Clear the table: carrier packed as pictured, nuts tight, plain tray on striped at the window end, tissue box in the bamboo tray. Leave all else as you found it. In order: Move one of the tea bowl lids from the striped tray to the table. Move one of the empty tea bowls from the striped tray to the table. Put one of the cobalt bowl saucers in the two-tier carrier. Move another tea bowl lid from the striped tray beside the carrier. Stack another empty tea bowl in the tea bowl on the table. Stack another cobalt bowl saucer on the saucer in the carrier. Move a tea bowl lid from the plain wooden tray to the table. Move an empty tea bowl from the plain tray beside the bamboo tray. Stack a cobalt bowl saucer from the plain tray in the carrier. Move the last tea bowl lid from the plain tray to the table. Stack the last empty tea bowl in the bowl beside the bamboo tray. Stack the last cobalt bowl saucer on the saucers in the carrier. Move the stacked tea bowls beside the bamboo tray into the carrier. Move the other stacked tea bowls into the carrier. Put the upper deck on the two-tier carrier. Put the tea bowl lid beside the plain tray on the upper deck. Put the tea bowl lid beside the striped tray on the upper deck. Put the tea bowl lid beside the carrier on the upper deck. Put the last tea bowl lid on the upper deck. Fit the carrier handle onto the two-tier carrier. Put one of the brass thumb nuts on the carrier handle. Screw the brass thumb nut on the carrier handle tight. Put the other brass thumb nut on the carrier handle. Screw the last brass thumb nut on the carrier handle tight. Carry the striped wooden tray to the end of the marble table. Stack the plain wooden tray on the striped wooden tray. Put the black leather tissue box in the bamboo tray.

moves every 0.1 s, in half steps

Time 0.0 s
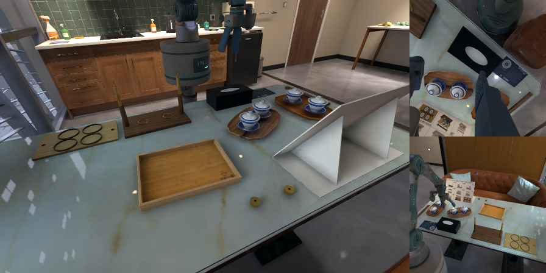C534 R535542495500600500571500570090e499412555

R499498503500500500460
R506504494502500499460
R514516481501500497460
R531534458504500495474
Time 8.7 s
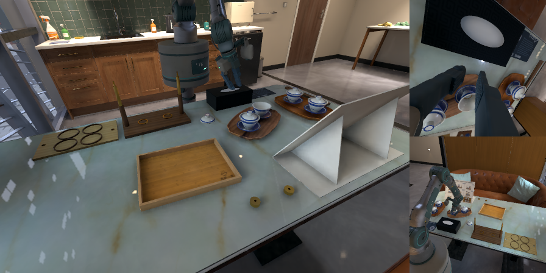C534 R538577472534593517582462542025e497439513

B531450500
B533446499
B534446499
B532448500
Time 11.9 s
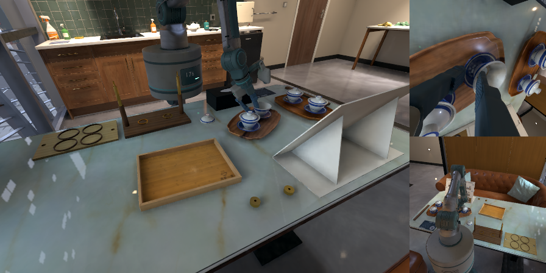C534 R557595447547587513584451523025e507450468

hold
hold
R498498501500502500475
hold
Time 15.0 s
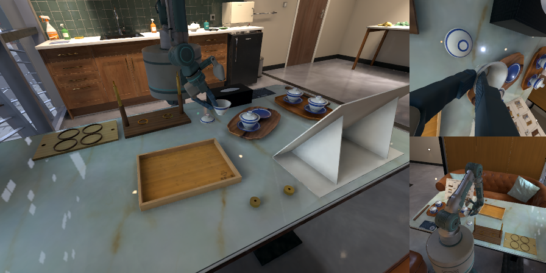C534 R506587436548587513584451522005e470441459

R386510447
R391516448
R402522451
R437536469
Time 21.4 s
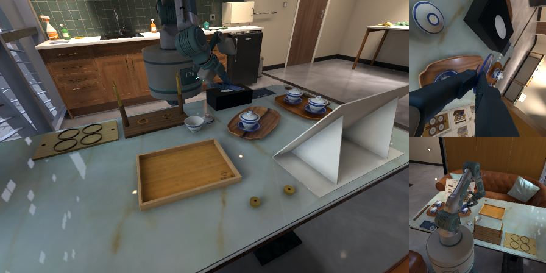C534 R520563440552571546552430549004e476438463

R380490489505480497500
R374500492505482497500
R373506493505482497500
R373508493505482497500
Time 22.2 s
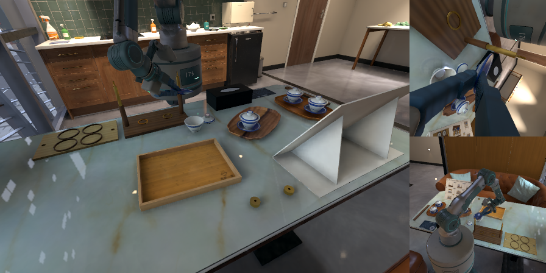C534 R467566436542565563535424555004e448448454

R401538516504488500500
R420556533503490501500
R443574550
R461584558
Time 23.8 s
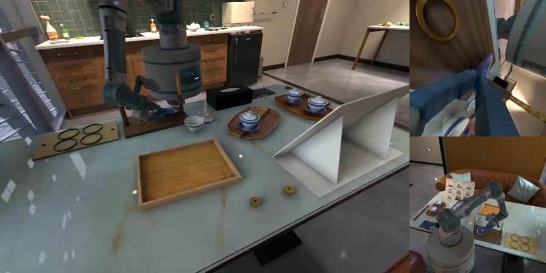C534 R448596447539563567529422555004e433471447

R503512505
R504502507
R504498507500500500510
R501498506500500500507
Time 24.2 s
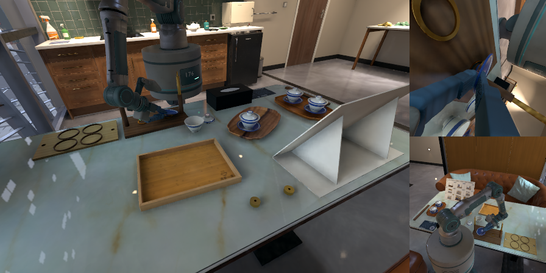C534 R449598448539563567530422555007e434472447

hold
hold
R500496500
R499496498
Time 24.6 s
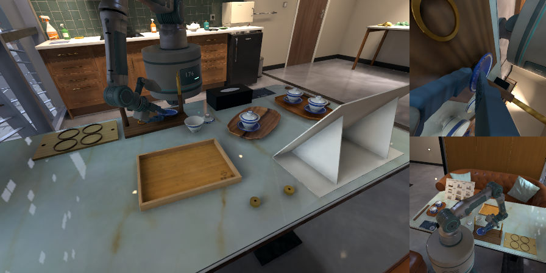C534 R449598448539563567530422555013e434472447

R498496496
R494496494
R492496490
R492498490
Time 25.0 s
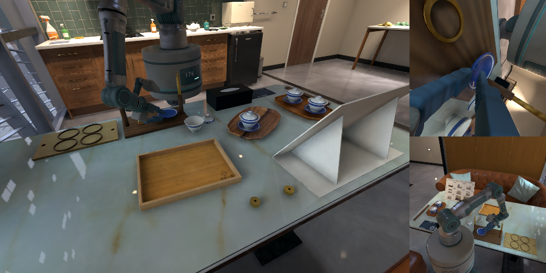C534 R447597446539563567530422555013e433473447

R494498494
hold
hold
R501498502
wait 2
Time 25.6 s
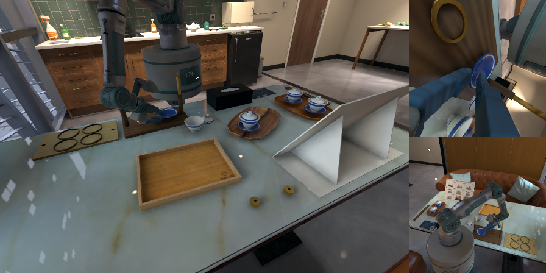C534 R447597445539563567530422555013e433474447

hold
R493484492
R489470481
R497458474496500502500
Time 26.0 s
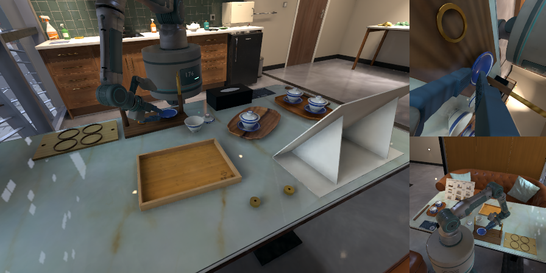C534 R446594442539563567530422555013e433472447

R519454476495498503500
R560460480489496506500
R599472484484494509500
R619476489481492511500
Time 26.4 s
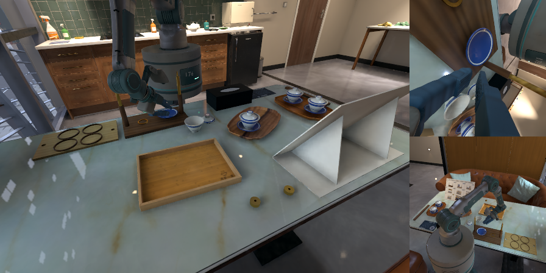C534 R461586438533571562532429563013e443462448

R622478490481492511500
R622478490480492509500
R621480488480492509500
R623478487479494507500
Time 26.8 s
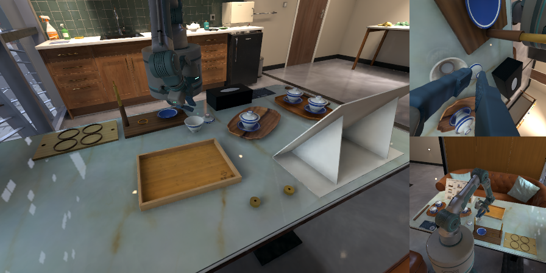C534 R487583434523582553532442575013e464452452

R623478487479494507500
R624478489479492507500
R626480488479492507532
R625484486476492506500
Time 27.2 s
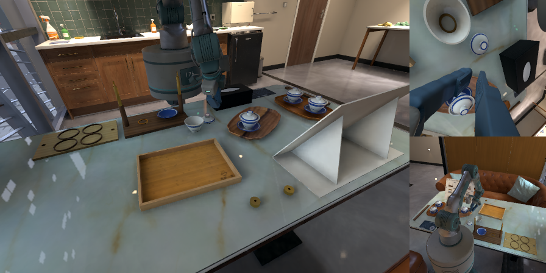C534 R514579431514590541531457585013e483446460

R624488484474492507500
R621492488474492507500
R617496488476492506500
R590498489480492504500
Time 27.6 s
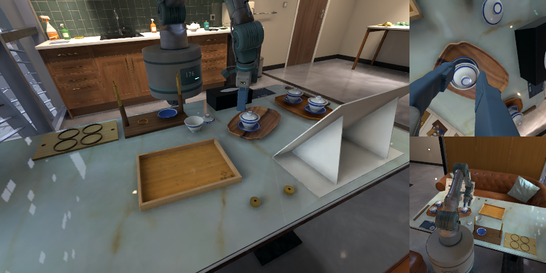C534 R540578428506597525527474593045e500445467

R558498493485494502500
R526496497
hold
R500498500
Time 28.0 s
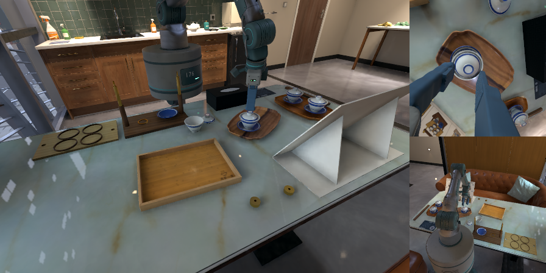C534 R545577427506598521525479594045e505446470

hold
R499502503
R500516504498500501500
R500532504
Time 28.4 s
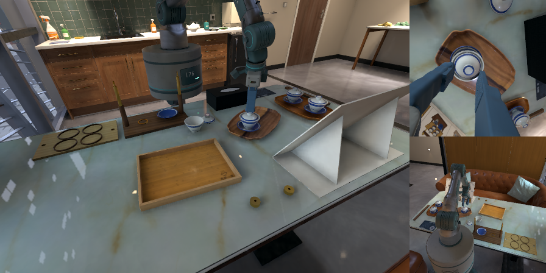C534 R545580427505598520525479594045e505447469

R501540502
R500538500
R500528500
R498516501
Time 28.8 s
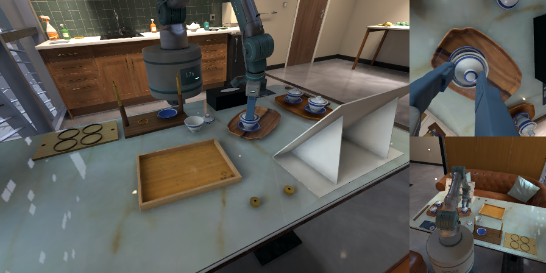C534 R545588426505598520525479594045e507453467

hold
R498500501
hold
R500498500500500500460
R501496502500500500460
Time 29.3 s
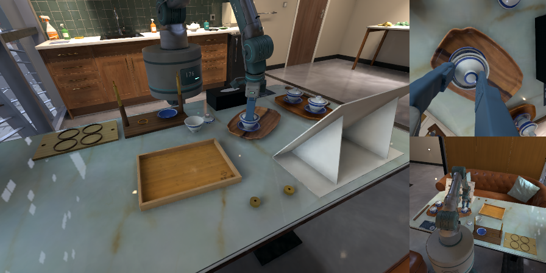C534 R545588426505598520525479594045e507454466

R499496503500500500460
R499498503499500498463
hold
hold
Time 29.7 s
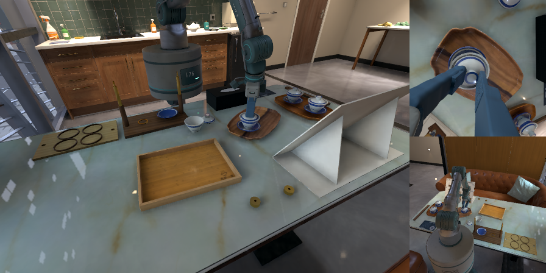C534 R545588426506598520525479594024e507453466

hold
hold
R499482503
R496466502
R479450503
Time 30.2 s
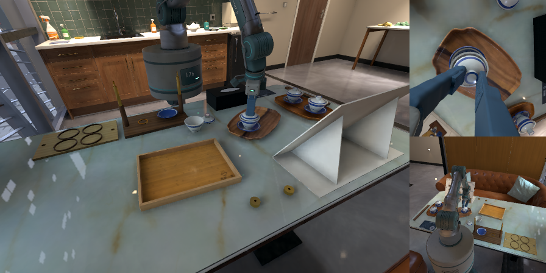C534 R545585426506598520525479595024e506451467

R456442504
R421444502
R393454500501500502500
R378462494
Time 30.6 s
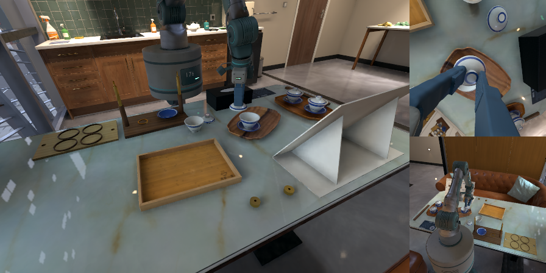C534 R530575426506598519525480595024e496439469

R377468488
R376478479
R377486472
R378500469
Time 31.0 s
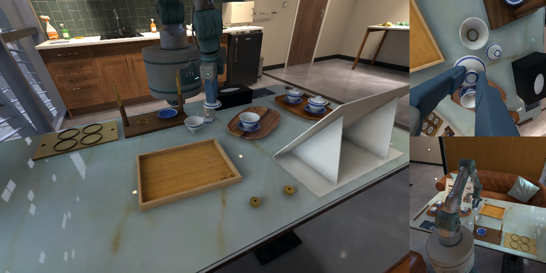C534 R503570422507598520525479594024e481433468

R382514472
R386534481
R392550491
R397568500
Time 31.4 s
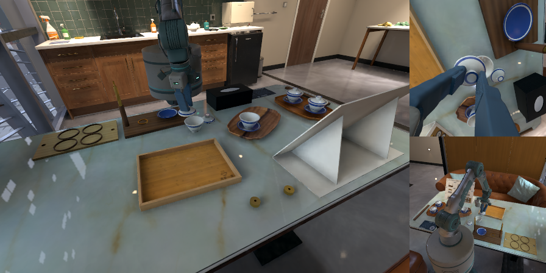C534 R479576418506598520525479594024e467437462

R403578506
R411582508
R425580509
R456570506
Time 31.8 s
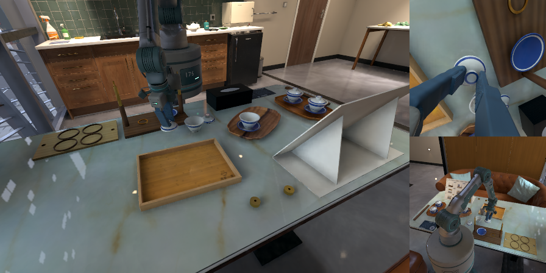C534 R460594419506598520525479594024e456448454

R483554502
R498534501
R502518504498500501514
R501506502
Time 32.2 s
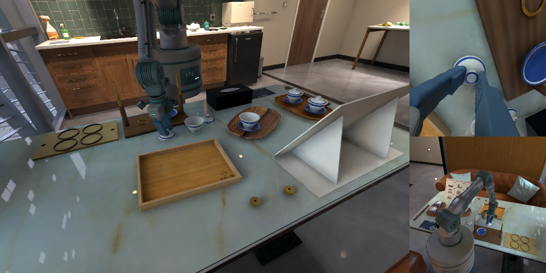C534 R458603419505598520525479594024e455455450

hold
hold
hold
hold
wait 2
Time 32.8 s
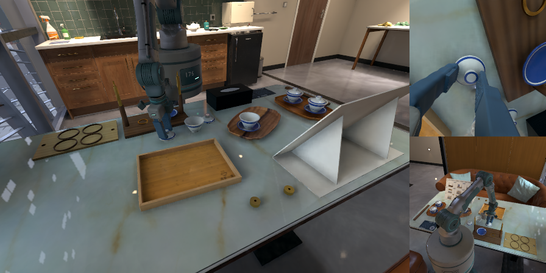C534 R458603419505598520526480595038e455455450

R500482504
R503464505
R520442503502502499500
R541430500504504498487
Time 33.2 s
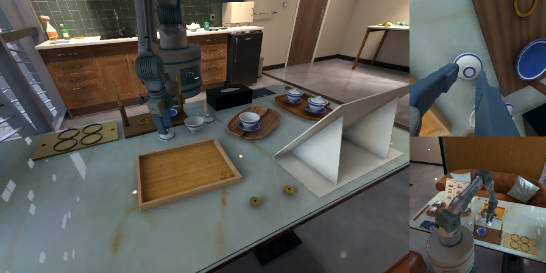C534 R459596419506598520526479594038e456450453

R566420495506506499500
R583420493508506498500
R595428491510508497500
R599442493511508496500
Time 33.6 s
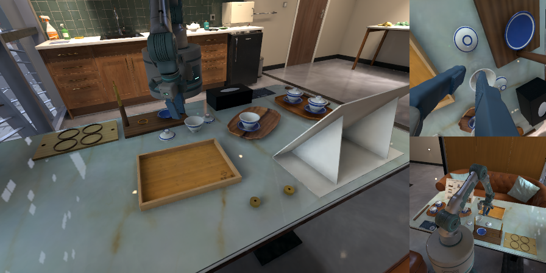C534 R476580417508597525530474592025e465441458

R605464497511510496500
R614482499511510494500
R620496502512512493500
R622506506512512493500
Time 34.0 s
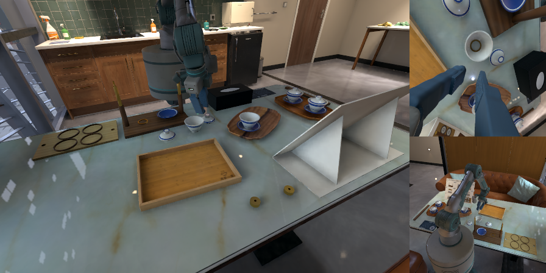C534 R500576416513594532536466587025e477445458

R623514503512512493500
R621520499511512491500
R615528493511512491500
R605534488510512492500
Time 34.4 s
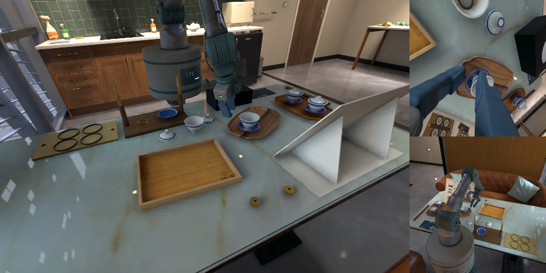C534 R526580415519590539542457580025e489457456

R580530488508510493500
R553520493506506494500
R524510498
R507502501
